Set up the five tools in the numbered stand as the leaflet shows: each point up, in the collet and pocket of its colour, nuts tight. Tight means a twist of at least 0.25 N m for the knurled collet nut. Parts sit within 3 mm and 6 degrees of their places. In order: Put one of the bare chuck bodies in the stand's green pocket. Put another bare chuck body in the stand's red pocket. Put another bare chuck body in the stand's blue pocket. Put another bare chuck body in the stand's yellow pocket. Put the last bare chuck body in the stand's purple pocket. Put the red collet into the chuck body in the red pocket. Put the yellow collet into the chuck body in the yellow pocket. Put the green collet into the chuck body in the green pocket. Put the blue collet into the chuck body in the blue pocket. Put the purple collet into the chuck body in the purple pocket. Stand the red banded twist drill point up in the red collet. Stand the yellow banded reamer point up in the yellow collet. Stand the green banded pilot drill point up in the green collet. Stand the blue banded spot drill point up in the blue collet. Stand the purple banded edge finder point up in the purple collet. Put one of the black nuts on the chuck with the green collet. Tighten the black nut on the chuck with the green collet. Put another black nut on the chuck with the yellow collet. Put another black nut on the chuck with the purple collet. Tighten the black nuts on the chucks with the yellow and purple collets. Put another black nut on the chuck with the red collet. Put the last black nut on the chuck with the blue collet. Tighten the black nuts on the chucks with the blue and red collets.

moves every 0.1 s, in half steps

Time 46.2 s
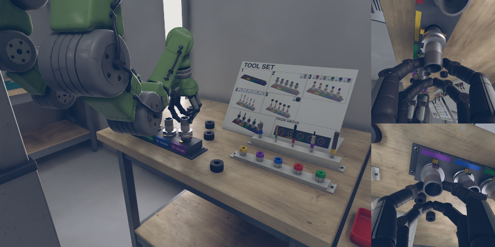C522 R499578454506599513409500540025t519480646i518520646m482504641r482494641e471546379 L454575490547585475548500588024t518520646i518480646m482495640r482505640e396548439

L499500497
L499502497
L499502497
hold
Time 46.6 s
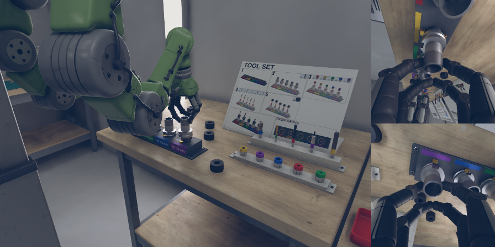C522 R499578454506599513409500540025t519480646i518520646m482504641r482494641e471546379 L455577490547584474548500588024t518520646i518480646m482495640r482505640e396549438

hold
hold
R499510496 L497508497
R499522496 L497520497
R501524498 L497524497
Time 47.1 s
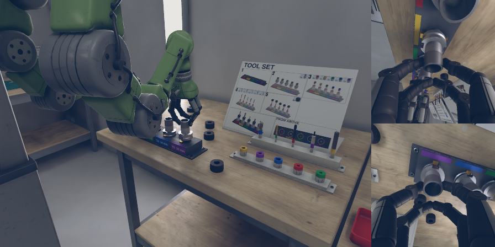C522 R499581454506599513409500540025t519480646i518520646m482504641r482494641e471547378 L454579489547585474548500588024t518520646i518480646m482495640r482505640e396550438

R501516498 L498518499
R499508497 L499508497
hold
hold
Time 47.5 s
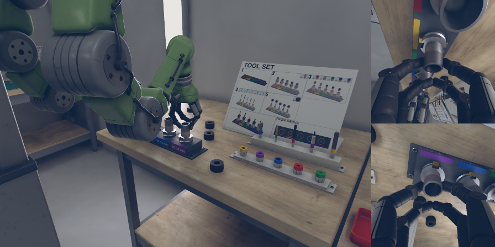C522 R499584454506599513409500540025t519480646i518520646m482504641r482494641e471548378 L454582490547585475548500588024t518520646i518480646m482495640r482505640e395551437

hold
R499500497t500521491i501470486m500485491r500516491 L499500497t500479492i500530486m500515492r500485492
Rt500507498i500489497m500495498r500506498 Lt500493498i500511497m500505498r500495498
R499498497t500499500i500501500m500501500r500499500 L499498497t500501500i500500501m500499500r500501500
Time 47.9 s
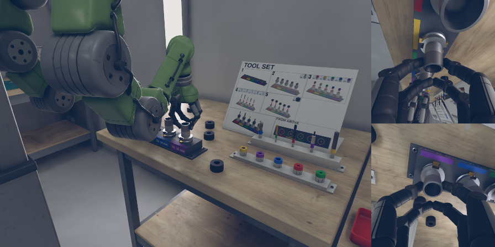C522 R499584454506599513409500540026t519479646i518521647m482505641r482493642e471548378 L454582489547585475548500588026t518521647i518479646m482494641r482506641e395551437

R499498497t500499500i500501500m500501500r500499500 Lt500501500i500499500m500499500r500501500
Rt500499500i500502500m500501500r500499500 Lt500501500i500498500m500499500r500501500
Rt500499500i500502500m500502500r500498500 Lt500501500i500498500m500498500r500502500
Rt500495500i500505500m500508501r500492501 Lt500505499i500495499m500492501r500508501
Rt500492500i500506500m500516504r500486503 Lt500507500i500493500m500485504r500515504
